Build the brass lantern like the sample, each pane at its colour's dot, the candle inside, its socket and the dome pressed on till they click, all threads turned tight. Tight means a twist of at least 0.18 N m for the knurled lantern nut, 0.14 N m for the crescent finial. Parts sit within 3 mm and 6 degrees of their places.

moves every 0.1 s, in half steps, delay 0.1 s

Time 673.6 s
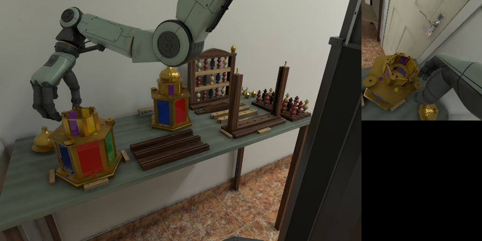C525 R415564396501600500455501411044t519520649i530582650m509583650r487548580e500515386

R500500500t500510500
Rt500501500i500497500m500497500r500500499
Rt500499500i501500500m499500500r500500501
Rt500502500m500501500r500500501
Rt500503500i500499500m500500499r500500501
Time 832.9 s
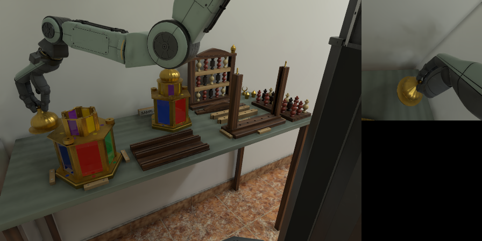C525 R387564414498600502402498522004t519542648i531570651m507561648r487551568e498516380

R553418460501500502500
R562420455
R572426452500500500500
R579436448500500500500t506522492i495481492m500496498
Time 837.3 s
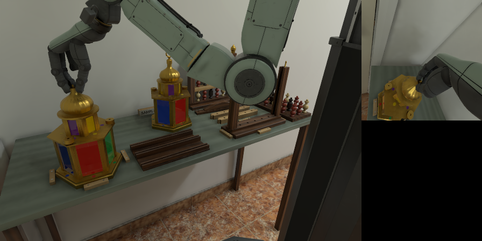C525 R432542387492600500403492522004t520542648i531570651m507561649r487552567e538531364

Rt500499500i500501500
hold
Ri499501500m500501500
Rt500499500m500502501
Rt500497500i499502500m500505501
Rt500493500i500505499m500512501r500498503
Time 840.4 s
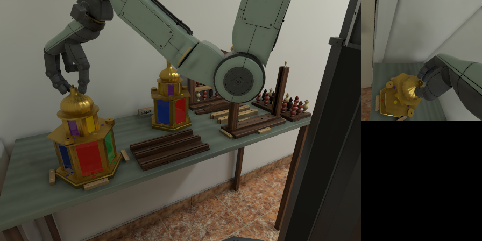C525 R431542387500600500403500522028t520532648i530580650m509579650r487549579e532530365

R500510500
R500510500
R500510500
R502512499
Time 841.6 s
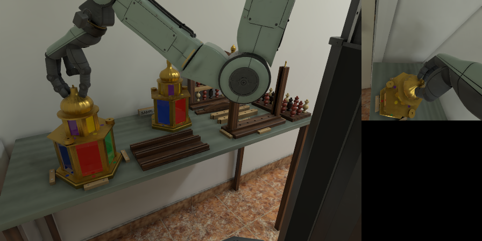C525 R431545387498600501403498523028t519532648i531578649m508580649r487549577e534530365

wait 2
R500522500t501504500i500499500
R500514500t501501501i500503501m500501501r500500502
R500506500t500496501i500506501m500504501r500500503
R502496499t500495501i500507501m500506501r500500503
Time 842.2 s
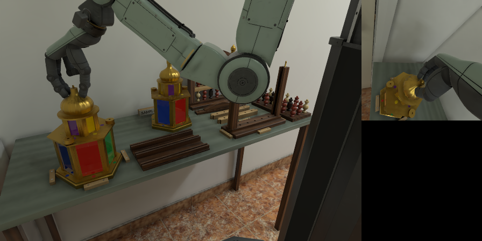C525 R431545387499600501403499522028t519532648i531578650m508580649r487549576e534530365

R500478500t500494501i500505500r500500502
R502456503
R513442523502502499500
R524438546503502498500
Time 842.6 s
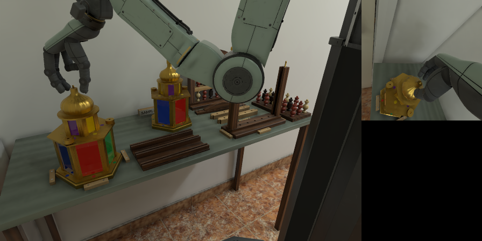C525 R431540387500600500403500522040t519527649i531585650m508586650r487549579e531530366

R539446572503502498500
R548456592503502498500
R553462601505502497500
R554466603508502498500
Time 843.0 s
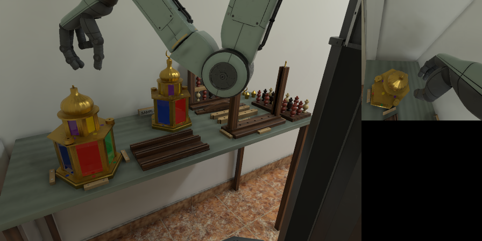C525 R439528402500600503403500524040t519526649i531586650m508586650r487549580e527529371

R556468602508502498500
R556470602507502496500
R554472603507504496500
R554472605505504497500
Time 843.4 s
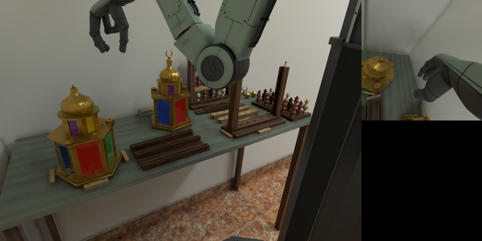C525 R451521425502600508403500525040t519526649i531586650m508586650r487549580e525527380

R555474604505502497500
R554474603508502498500
R556476602508504498500
R554478598508504498500
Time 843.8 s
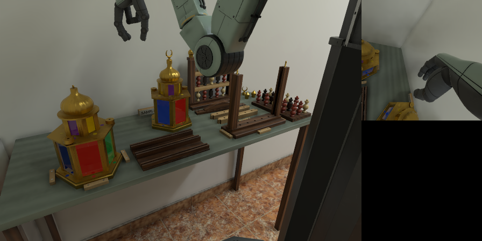C525 R464515448503599512404500527040t519526649i531586650m508586650r487549580e525523393

R547482586
R539486572505502497500
R529494555
R518500536
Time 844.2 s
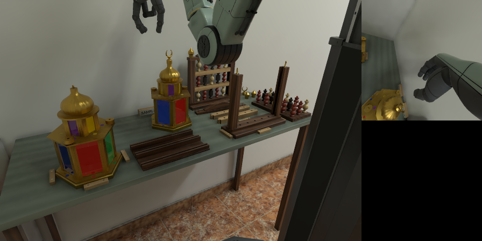C525 R474511467504599515404500529040t519526649i531586650m508586650r487549580e527519405

R508502518
R503500505
hold
hold
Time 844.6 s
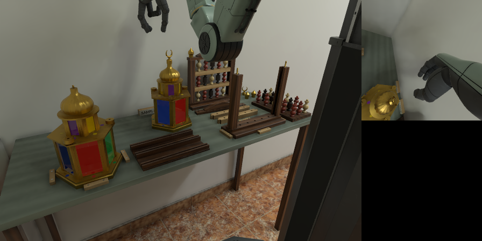C525 R477511473505599516404500529040t519526649i531586650m508586650r487549580e528518408

hold
Rt500496500i499506501m500495497
Rt500484502i496519503m499480484
Rt500471501i493528501m499469463
Rt501469498i492528497m500474454
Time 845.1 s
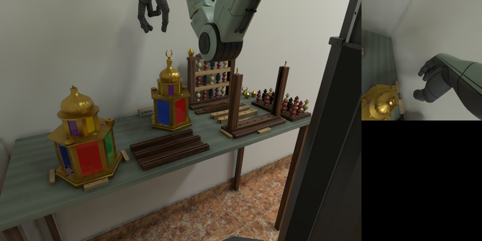C525 R477511473505599516404500529046t519521650i529594652m507577644r487549580e528518407

Rt501477496i493520495m501488464
Ri496511497m501498478
hold
Rm500500495
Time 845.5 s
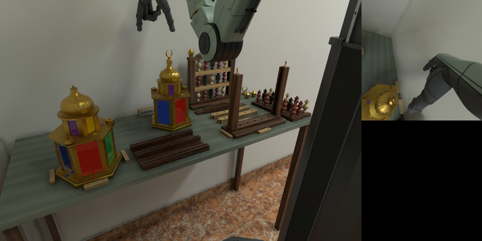C525 R477511473505599516404500529080t520489648i520624648m508552595r487549580e528518407

Rm500500498
hold
B497500506
B492500515
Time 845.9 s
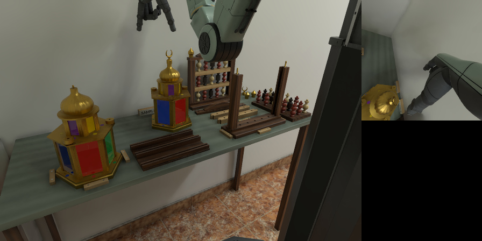C525 R477511472505599516404500529083t520487647i520625648m508553590r487549580e528518407

B486500526
R503498496 B482499535
B477499543
B473499548
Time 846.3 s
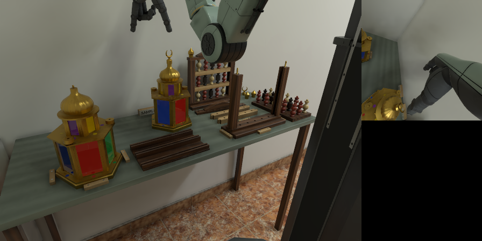C525 R473511462503599517402500520083t520487647i520625648m508553590r487549580e529518403

R500500500 B471499553
B470499558
B469498561
R499500498 B469498561
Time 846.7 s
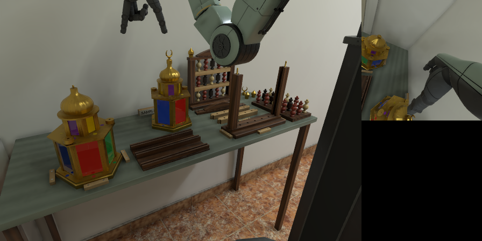C525 R469511444501599517400500503083t520487647i520625648m508553590r487549580e535518395

B470498557
B472499552
B475499547
B480499540
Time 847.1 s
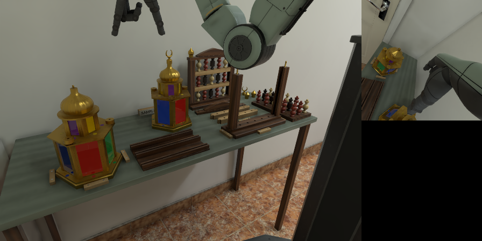C525 R469511424498598517401500485083t520487647i520625648m508553590r487549580e542518388

R498500502 B485499532
B490500521
B495500511
R500500502 B495500501
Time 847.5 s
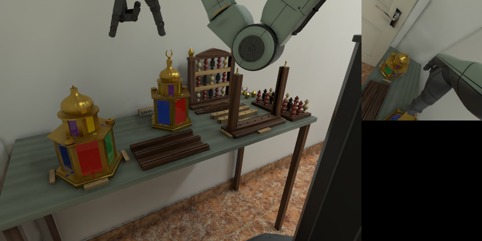C525 R470511415496598517403500477083t520487647i520625648m508553590r487549580e547518385

B486500493
B473500484
B462501475
R512496506500500502500 B454501469
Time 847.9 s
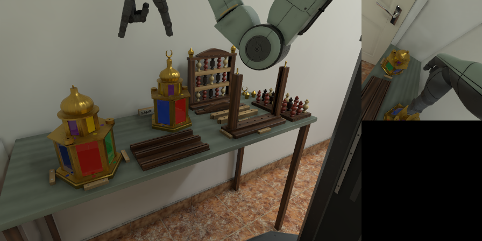C525 R478511422497598517402501480083t520487647i520625648m508553590r487549580e553518388

B448501468
R500500500 B447502467
B450502466
B455501472
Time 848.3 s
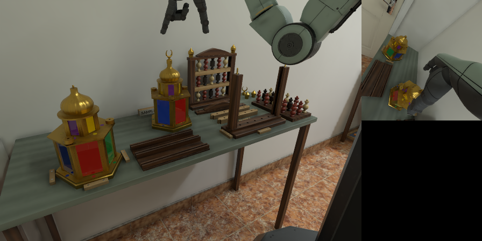C525 R508511442498598517401500490083t520487647i520625648m508553590r487549580e576518400

B463501478
B474501483
R493502495 B487501491
hold
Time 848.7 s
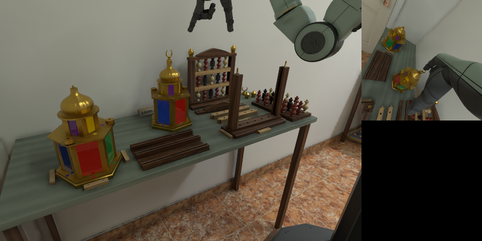C525 R527510454499598517400499496083t520487647i520625648m508553590r487549580e595518408

hold
hold
hold
hold
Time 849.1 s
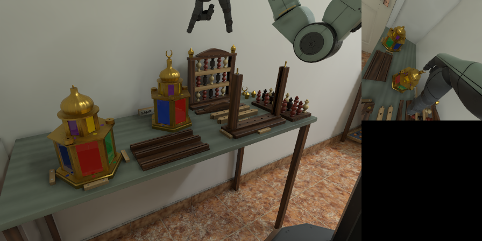C525 R525511453500598517400500496083t520487647i520625648m508553590r487549580e596518408

hold
hold
B500500500
R500504500
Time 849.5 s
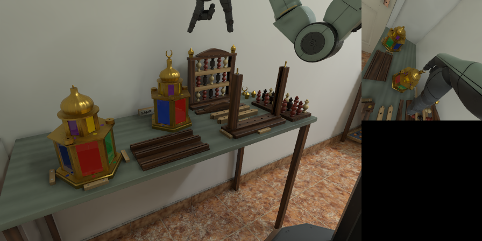C525 R526511453499598517400500496083t520487647i520625648m508553590r487549580e596518408

R502512500e500512500
R502522500e498526500
R500534500e498536502
R498544500e502542500
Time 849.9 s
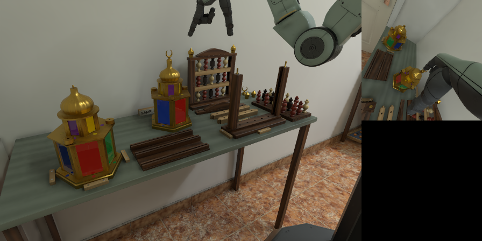C525 R526515453499598517400500496083t520487647i520625648m508553590r487549580e596521408

R500552500e505546495
R500550500e505544495
R500540500e500540500
R500540500e500540500
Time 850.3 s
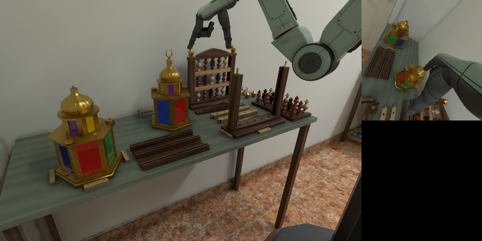C525 R526526453499598517400500496083t520487647i520625648m508553590r487549580e596530407

R500538500e500540500
R500538500e500540500
R500540500e500540500
R500542498e500542500
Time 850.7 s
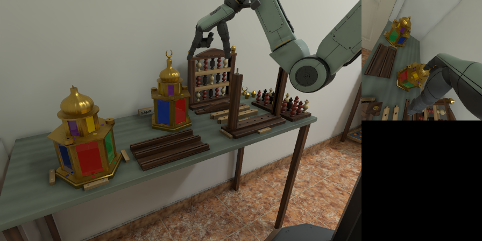C525 R526534453499598517400500496083t520487647i520625648m508553590r487549580e596539407

R500540498e500542500
R500538500e498540502
R500540500e500542500
R502540500e500542500
